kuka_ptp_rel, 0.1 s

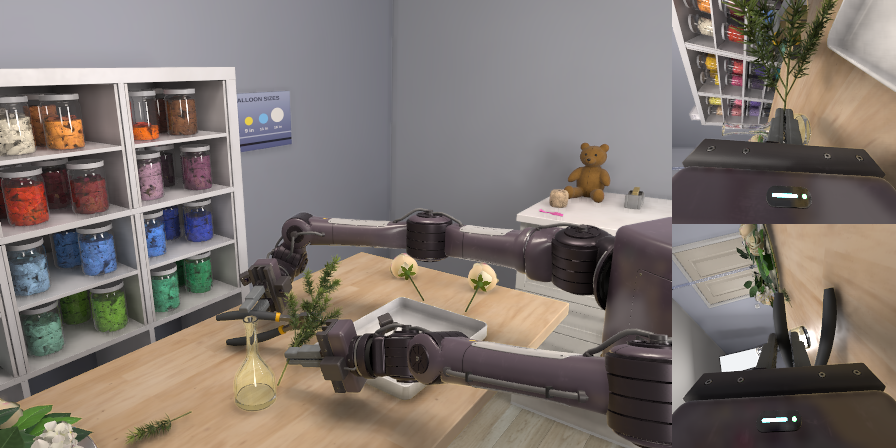R joints 82 68 -80 31 -68 74 120, 581 -550 79, 68 71 -19, -24 -4 -97, 19. L joints 95 -19 -111 66 -6 -29 -149, 548 -382 65, 61 -75 -23, -24 10 -96, 2. Torso joints 633. Camera 812 386 532, -39 -88 -28, -91 42 -2

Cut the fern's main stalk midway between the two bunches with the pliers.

R: PTP_REL {A1 -0.10, A2 0.61, A3 1.56, A4 1.03, A5 -0.49, A6 -0.78, A7 -2.23}
R: GRIP(8.8)
L: PTP_REL {A1 0.10, A2 0.20, A3 0.03, A4 0.37, A5 0.04, A6 -0.18, A7 0.01}
L: GRIP(0.0)
